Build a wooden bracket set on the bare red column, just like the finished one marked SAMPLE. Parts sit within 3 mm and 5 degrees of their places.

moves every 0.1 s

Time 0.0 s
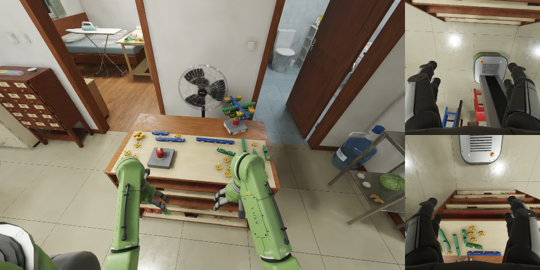C544 R534658316500600500400500509126t518426647i518574647m482574647r482426647e551619245 L445674324500600500600500491126t518574647i518426647m482426647r482574647e454631250 E505545

R500499499 L500499499t500499500i500501500m500501500r500499500
L500500500t500494500i500506500m500506500r500494500
L499501501t500488500i500512500m500512500r500488500
L497501503t500488500i500512500m500512500r500488500
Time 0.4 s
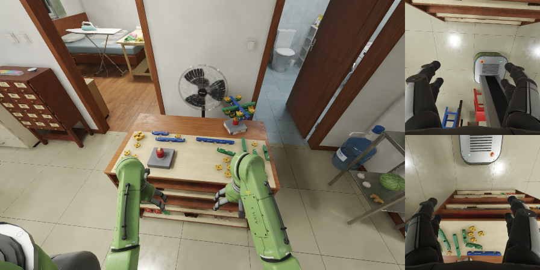C544 R534658316500600500400500509126t518426647i518574647m482574647r482426647e551619245 L445674325500600500600500491115t518565647i518435647m482435647r482565647e454631251 E505545

L496501505t500491500i500511500m500511500r500489500
L495502507500501500500t500494500i500511500m500511500r500489500
L494504509500502500500t500495500i500511500m500511500r500489500
L493505511501504500500t500495500i500511500m500511500r500489500
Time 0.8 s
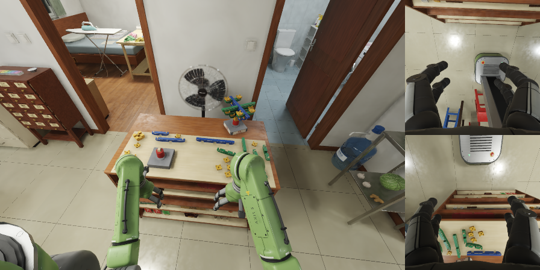C544 R534658316500600500400500509126t518426647i518574647m482574647r482426647e551619245 L442676329500600500599500489093t518557647i518448647m482448647r482552647e453632254 E505545

L492505513501505500500t500494500i500511500m500511500r500489500
L491506515500505500500t500493500i500504500m500504500r500496500
L490507516500506500500t500492500i500504500m500504500r500496500
L490508516501506501500t500491500i500504500m500504500r500496500
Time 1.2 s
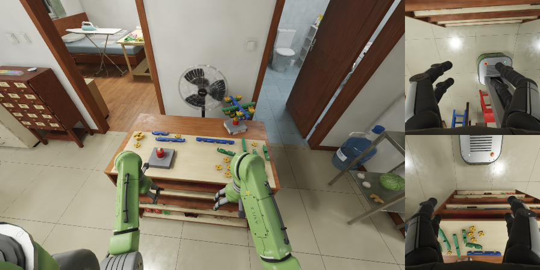C544 R534658316500600500400500509126t518426647i518574647m482574647r482426647e551619245 L438679336500600499598500481077t518548647i518455647m482455647r482545647e452633261 E505545

L490508516501506501500t500499500i500506500m500506500r500494500
L490508516501506500500t500490499i500521497m500521497r500479497
L491508516501506500500t500499500i500501500m500501500r500499500
L491508515500506500500t500500499i500498500m500498500r500502500
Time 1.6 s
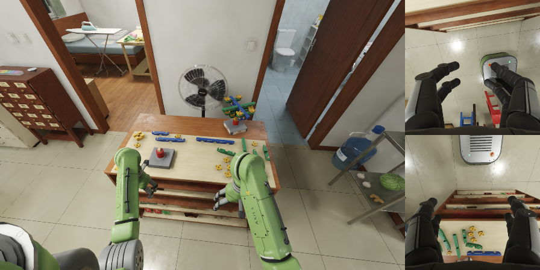C544 R534658316500600500400500509126t518426647i518574647m482574647r482426647e551619244 L434683343500600500596500472060t518542647i518466646m482466646r482534646e450634268 E505545

L491508515500506500500t500501500i500490501m500490501r500510501
L491508514501506500500
L492507513501505501500
L493506512501504501500
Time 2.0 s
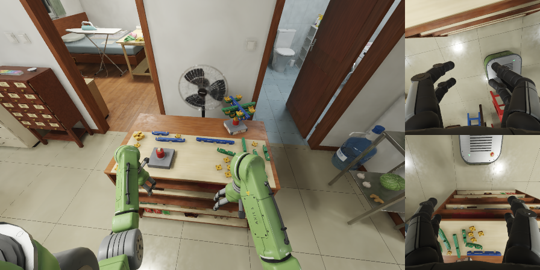C544 R534658316500600500400500509126t518426647i518574647m482574647r482426647e551619244 L430687349500600499593500464068t518542647i518458647m482458647r482542647e448635275 E505545

L494505510501504500500
L495505508
L495505507
L496505506
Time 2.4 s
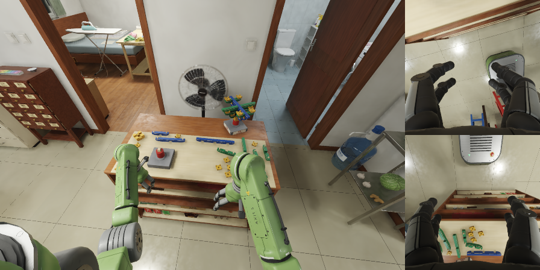C544 R534658316500600500400500509126t518426647i518574647m482574647r482426647e551619244 L428689353500600499592499462068t518542647i518458647m482458647r482542647e446634279 E505545

L498504504
L498503503
L499503501
L500501500
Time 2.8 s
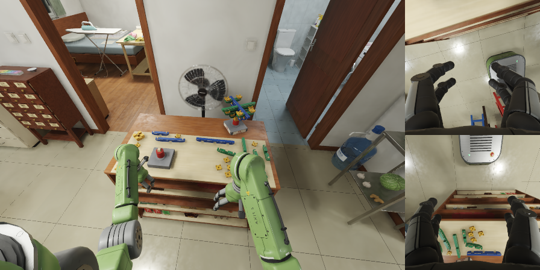C544 R534658316500600500400500509126t518426647i518574647m482574647r482426647e551619244 L427691355500600500592500462068t518542647i518458647m482458647r482542647e446634280 E505545

hold
L500499499
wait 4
L501498498
hold
hold
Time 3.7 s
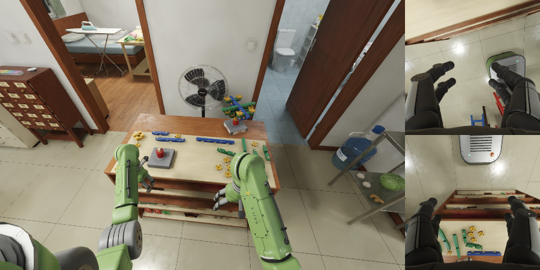C544 R534658316500600500400500509126t518426647i518574647m482574647r482426647e551619244 L427691355500600500592500462068t518542647i518458647m482458647r482542647e446634280 E505545

hold
B501502499
B505508496
R500500499 B510516493
B516525489
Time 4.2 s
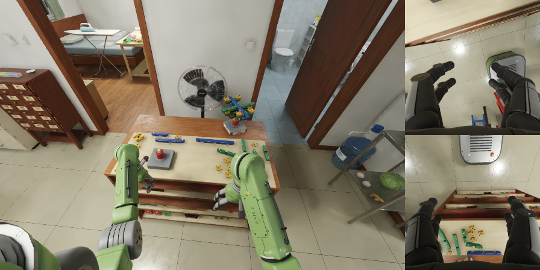C544 R533658316500600500400500509126t518426647i518574647m482574647r482426647e549619246 L426690355500600500592500462068t518542647i518458647m482458647r482542647e444635282 E505545

B521532486
B525539482
B529544480
B532549478
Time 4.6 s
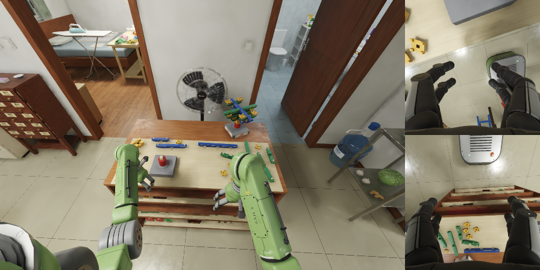C544 R533658316500600500400500509126t518426647i518574647m482574647r482426647e548619246 L427691355500600500592500462068t518542647i518458647m482458647r482542647e443634283 E505545

B534552476
B536556474
B538558473
B539558473
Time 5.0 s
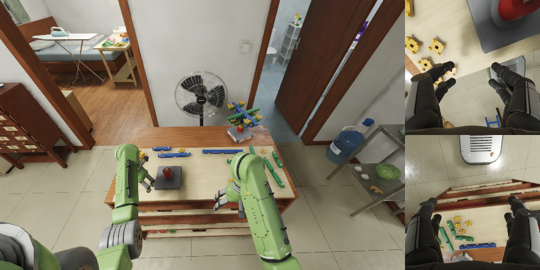C544 R534658316500600500400500509126t518426647i518574647m482574647r482426647e548619247 L427691355500600500592500462068t518542647i518458647m482458647r482542647e443634284 E505545

B538557474
B537556475
B535553476
B532549477
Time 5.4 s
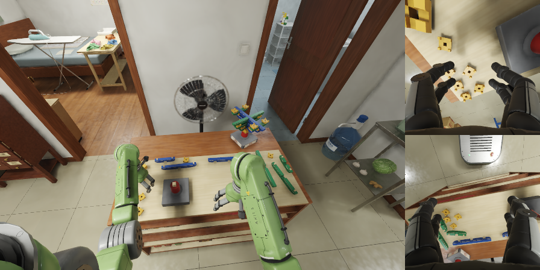C544 R534658315500600500400500509126t518426647i518574647m482574647r482426647e552619244 L427691354500600500592500462068t518542647i518458647m482458647r482542647e447634280 E505545

B528544480
B525538482
B520531486
B516525489
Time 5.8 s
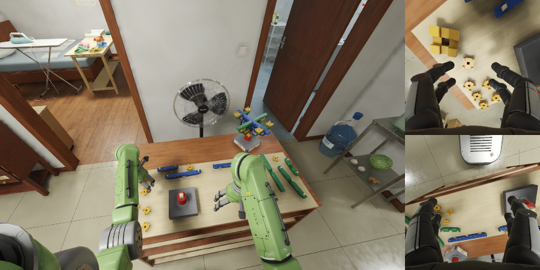C544 R535658315500600500400500509126t518426647i518574647m482574647r482426647e553619243 L428691354500600500592499462068t518542647i518458647m482458647r482542647e447634279 E505545

B511517492
B505508496
hold
hold
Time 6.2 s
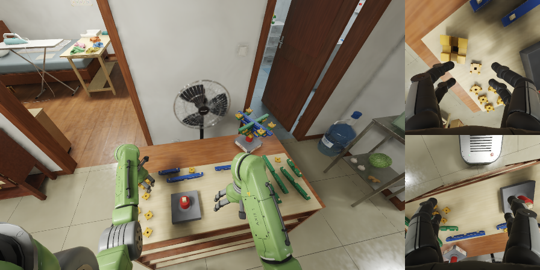C544 R535658315500600500400500509126t518426647i518574647m482574647r482426647e553619242 L428691354500600500592499462068t518542647i518458647m482458647r482542647e447634278 E505545

hold
hold
hold
hold
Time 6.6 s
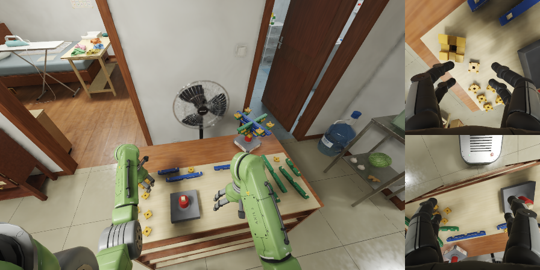C544 R534658316500600500400500509126t518426647i518574647m482574647r482426647e551619245 L427691355500600500592500462068t518542647i518458647m482458647r482542647e445634281 E505545

hold
hold
hold
L501499499
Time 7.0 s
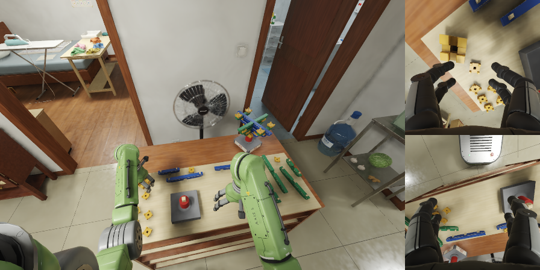C544 R534658315500600500400500509126t518426647i518574647m482574647r482426647e551619244 L427691355500600500592500462068t518542647i518458647m482458647r482542647e446634280 E505545

L498501504
L494503510500501500500
L490506517500505500500
L488509521500509500500
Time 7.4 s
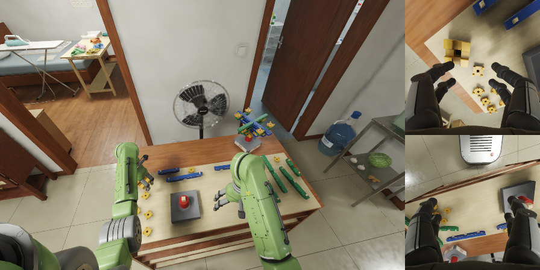C544 R534658316500600500400500509126t518426647i518574647m482574647r482426647e551619244 L425693359500600499591499459068t518542647i518458647m482458647r482542647e444633285 E505545

L488510521501509501500
L489511517501507501500
L493510511
L497507506
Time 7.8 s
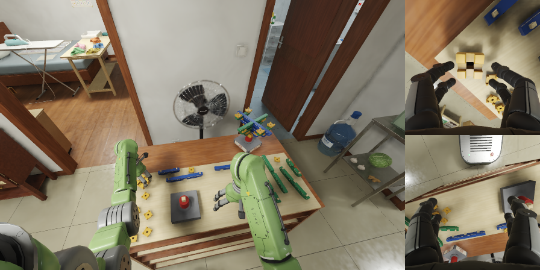C544 R534658315500600500400500509126t518426647i518574647m482574647r482426647e551619244 L420698367500600499586499450068t518542647i518458647m482458647r482542647e441631293 E505545

L499504501
hold
hold
hold
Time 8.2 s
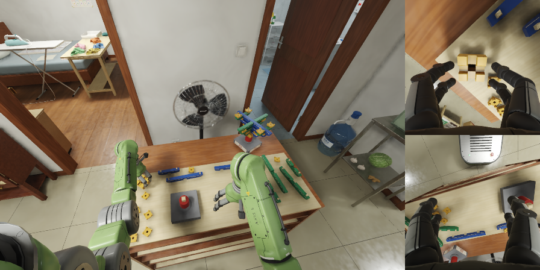C544 R534658315500600500400500509126t518426647i518574647m482574647r482426647e551619244 L420699367500600500587500450068t518542647i518458647m482458647r482542647e441631293 E505545

L500503500501501500500
L500507501
L500510500
L500510499
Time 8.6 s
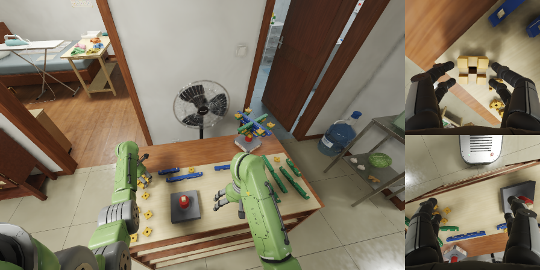C544 R534658315500600500400500509126t518426647i518574647m482574647r482426647e551619244 L419701368500600500586500449068t518542647i518458647m482458647r482542647e441631294 E505545

L500508499
L501505500
L501503499
hold
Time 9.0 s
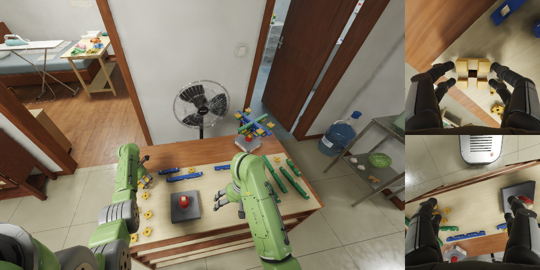C544 R534658315500600500400500509126t518426647i518574647m482574647r482426647e551619244 L419705368500600500586500449068t518542647i518458647m482458647r482542647e441631294 E505545

hold
Lt500497500i500503500m500503500r500497500
Lt500495500i500505500m500505500r500495500
Lt500495500
Lt500495500i500505500m500505500r500495500
Lt500495500i500505500m500505500r500495500
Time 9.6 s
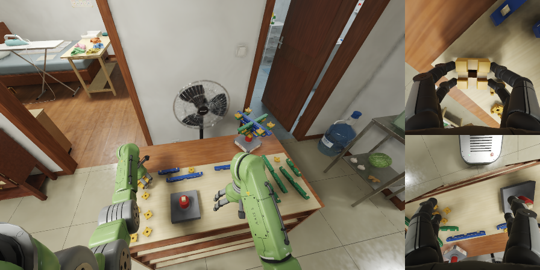C544 R534658315500600500400500509126t518426647i518574647m482574647r482426647e551619244 L419705368500600500586500449057t518537647i518463647m482463647r482537647e441631294 E505545

Lt500499500i500505500m500505500r500495500
Lt500497499i500505499m500505499r500495499
Lt500491499i500513498m500513498r500487498
Lt500485497i500521495m500521495r500479495
Lt500485497m500521495r500479495
Li500521495
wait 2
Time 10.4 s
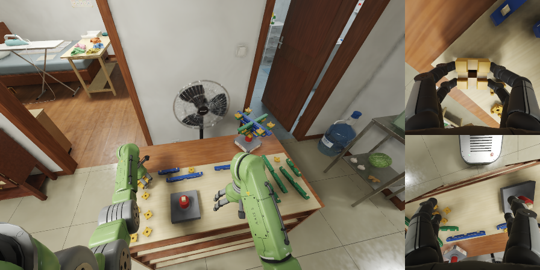C544 R534658315500600500400500509126t518426647i518574647m482574647r482426647e551619244 L419705368500600500586500449054t518535646i518465646m482465646r482535646e441631294 E505545

L501491499
L501484498
L502480498
L506479496500501500500
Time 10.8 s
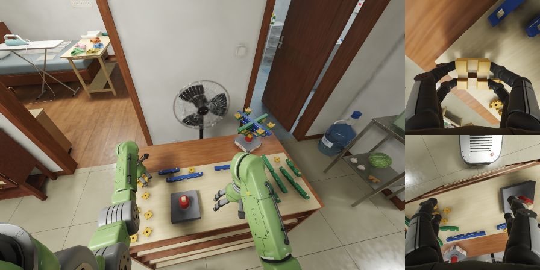C544 R534658315500600500400500509126t518426647i518574647m482574647r482426647e551619244 L420700368500600501586501449054t518535646i518465646m482465646r482535646e441631293 E505545

L517481491500506500500
L528482485499511500500
L536481481499514500500
L539478479499517500500
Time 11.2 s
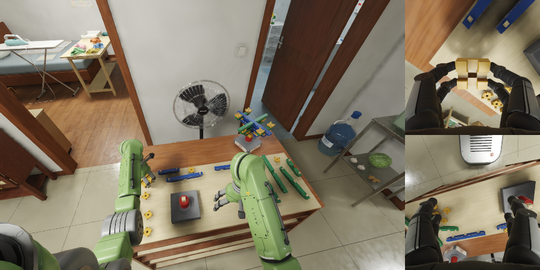C544 R534658315500600500400500509126t518426647i518574647m482574647r482426647e551619244 L430692362500600501578501438054t518535646i518465646m482465646r482535646e446633286 E505545

L540477478499519500500
L539476478499519500500
L539477478499519500500e512501482
L540478478499519499500e511501484
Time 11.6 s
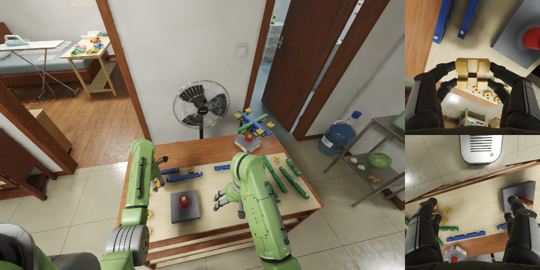C544 R534658316500600500400500509126t518426647i518574647m482574647r482426647e551619244 L446681353499600501558502418054t518535646i518465646m482465646r482535646e452634277 E505545

L542482478499519499500
L542486477499519500500
L544490476499519500500
L544493477499518499500
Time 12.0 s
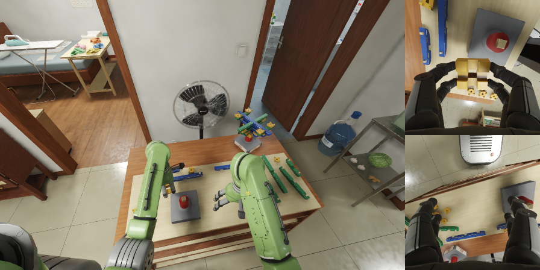C544 R534658316500600500400500509126t518426647i518574647m482574647r482426647e551619244 L464675343499600501533502405054t518535646i518465646m482465646r482535646e456633269 E505545

L540497479499515499500
L533500482499511499500
L524503487499506499500
L515504492
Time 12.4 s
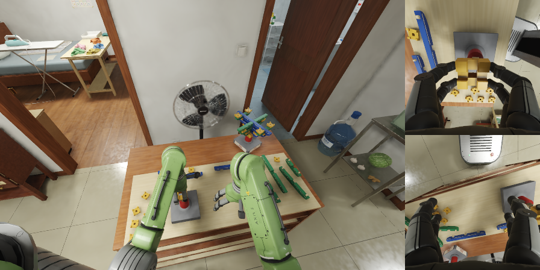C544 R534658316500600500400500509126t518426647i518574647m482574647r482426647e551619244 L479675336499600501516501401054t518535646i518465646m482465646r482535646e458633264 E505545

L507502496
L503500498
hold
hold
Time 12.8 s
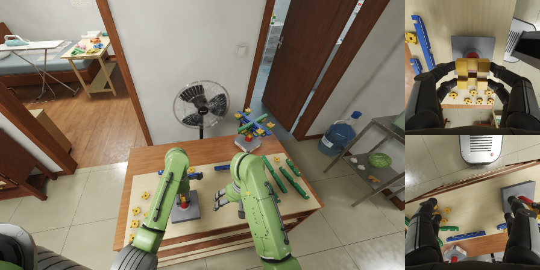C544 R534658316500600500400500509126t518426647i518574647m482574647r482426647e551619244 L481676335500600500516501401054t518535646i518465646m482465646r482535646e459633264 E505545

L499502499500501500500
L499505499499501499500
L499508500
L499511499500500500500
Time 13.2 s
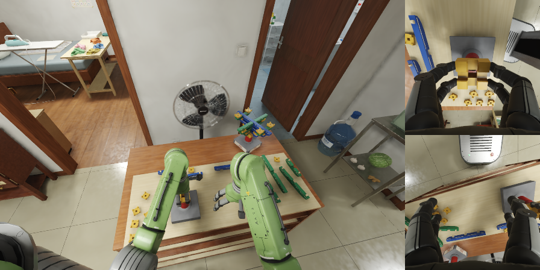C544 R534658316500600500400500509126t518426647i518574647m482574647r482426647e551619244 L480678336501600499515499401054t518535646i518465646m482465646r482535646e458634264 E505545

L500511499e500508498
L500510499
L500507499
L500505499
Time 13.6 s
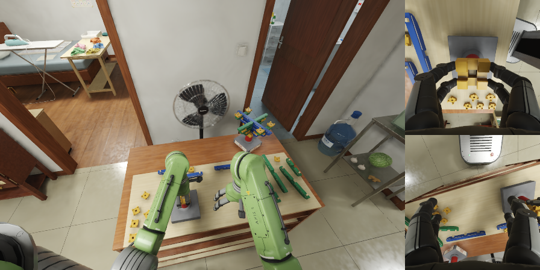C544 R534657316500600500400500509126t518426647i518574647m482574647r482426647e551619244 L480682335500600500515499401054t518535646i518465646m482465646r482535646e458636264 E505545

hold
L500500499
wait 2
Rt500505500i500495500m500495500r500505500 Lt500493499i500510499m500510499r500490499
Rt500511500i500489500m500489500r500511500 Lt500501500i500501500m500501500r500499500
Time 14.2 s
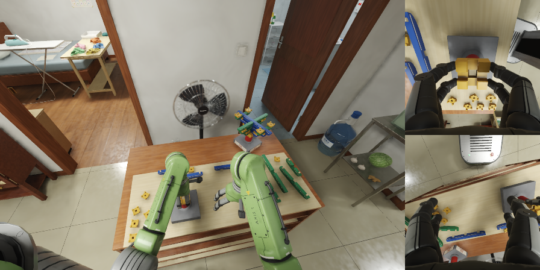C544 R534657316500600500400500509126t518429647i518571647m482571647r482429647e551619244 L480682335500600500515500401055t518536646i518465646m482465646r482536647e458636263 E505545

Rt500512500i500489500m500489500r500511500 Li500499500m500499500r500501500
Rt500510499i500489499m500489499r500511499 Lt500501500i500499500m500499500r500501500
Rt500507500i500489500m500489500r500511500 Lt500502500i500498500m500498500r500502500
Rt500505500i500489500m500489500r500511500 Lt500503500i500497500m500498500r500502500
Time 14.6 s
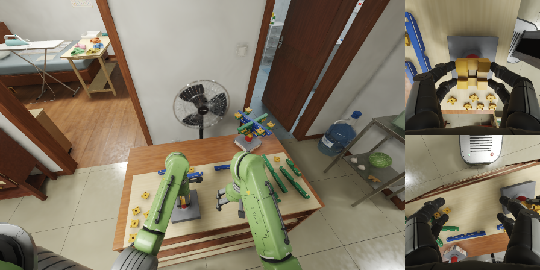C544 R534657316500600500400500509099t518442647i518556647m482556647r482444647e551619244 L480682335500600500515500401060t518538647i518462647m482462647r482538647e458636263 E505545

Rt500505500i500488500m500488500r500512500 Lt500505500i500495500m500495500r500505500
Rt500506500i500489500m500489500r500511500 Lt500503500r500504500
Rt500507500i500489500m500489500r500511500 Lt500502500
Rt500508500i500488500m500488500r500512500 Li500499500
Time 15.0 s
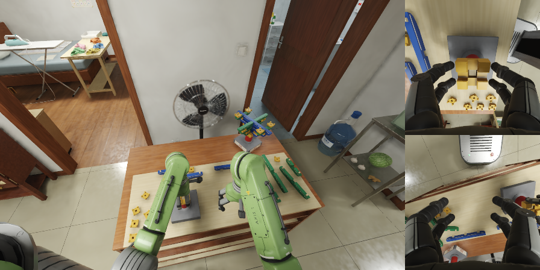C544 R534657316500600500400500509078t518449647i518543647m482543647r482457647e551619244 L480682335500600500515500401067t518542647i518458647m482458647r482542647e458636263 E505545

Rt500509500i500488500m500488500r500512500
Rt500509500i500488500m500488500r500512500
Rt500509500i500488500m500488500r500512500
Rt500510500i500488500m500488500r500512500
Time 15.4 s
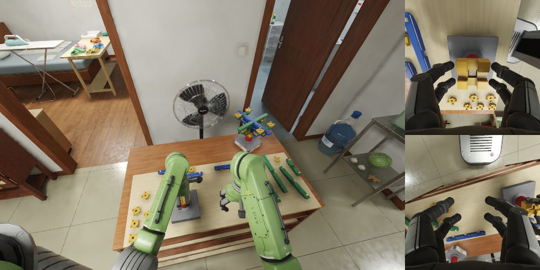C544 R534657316500600500400500509053t518460647i518530647m482530647r482470647e551619244 L480682335500600500515500401067t518542647i518458647m482458647r482542647e458636263 E505545

Rt500512500i500493500m500493500r500507500
Rt500512500i500494500m500494500r500506500
Rt500512500i500496500m500496500r500504500
Rt500503500i500494499m500494499r500506499
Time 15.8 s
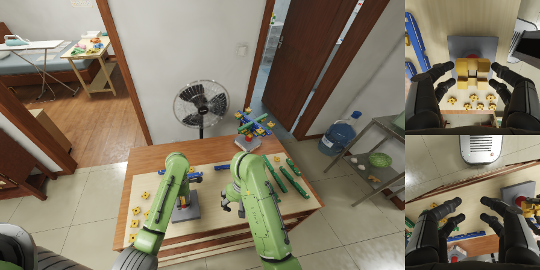C544 R534657316500600500400500509032t518474647i518522647m482522647r482478647e551619244 L480682335500600500515500401067t518542647i518458647m482458647r482542647e458636263 E505545

Rt500511497i500481494m500481494r500519494
Rt500504500i500499500m500499500r500501500
R501500500t500508498i500492498m500492498r500508498 L500496499t500503500i500497500m500497500r500503500
R502501501t500499502i500509503m500509503r500491503 L500490499
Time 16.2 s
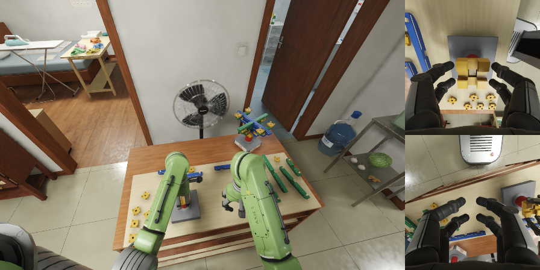C544 R534657316500600500400500509017t518481645i518514645m482514645r482486645e551619245 L480681335501600500515500401070t518543647i518457647m482457647r482543647e458636263 E505545

R504502502t500499501 L499484499
R506503504 L498481499
R507505506 L491480502
R509506507500499500500 L480481506
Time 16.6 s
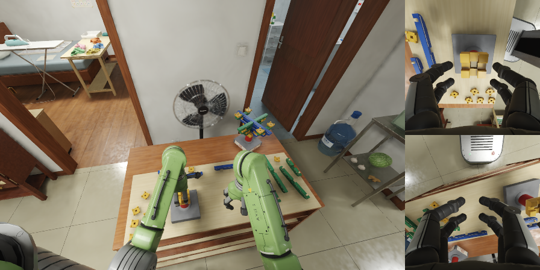C544 R537659318500600500400500508025t518479647i518520647m482520647r482480647e551620246 L478673336501600500515500401073t518545647i518456647m482455647r482545647e458632265 E505545

R512507509500498500500 L468483508e495488506
R513508511501497500500 L458484510
R514510512501497500500 L452485509
R515511513500497500500 L449487504
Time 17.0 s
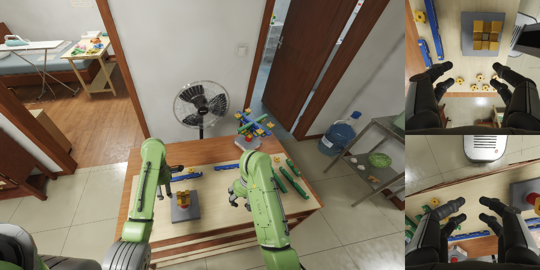C544 R543665324500600500400500504025t518479647i518520647m482520647r482480647e551622249 L459668341501600500515500401073t518545647i518456647m482455647r482545647e455629267 E505545

R516510514500497500500 L448488499
R516510513501498500500 L449488496
R517510513501498499500 L450488495
R516510513501497499500 L451489495500500502500
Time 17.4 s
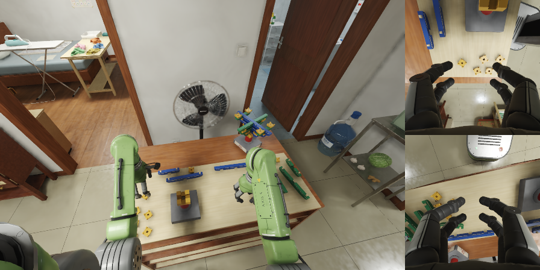C544 R550669330500600499400500500025t518479647i518520647m482520647r482480647e552624254 L437663339501600500515500401073t518545647i518456647m482455647r482545647e451626268 E505545

R516510513501497500500 L455490496
R517510513500497500500 L461492497
R517510513500497500500 L470495498
R517510513501497500500 L480498499
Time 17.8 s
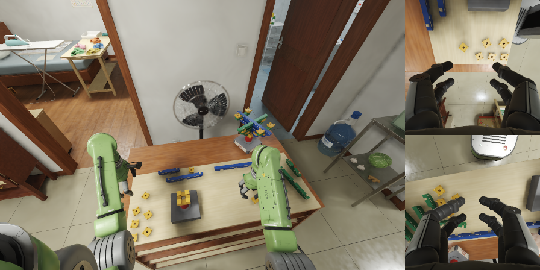C544 R557674336499600499400499496025t518479647i518520647m482520647r482480647e553625260 L422660339500600500515500401073t518545647i518456647m482455647r482545647e446624270 E505545

R517510512501497500500 L489499499
R518509511501498499500 L496499498
R518509512501498499500
R518510512501497500500 Le503485494
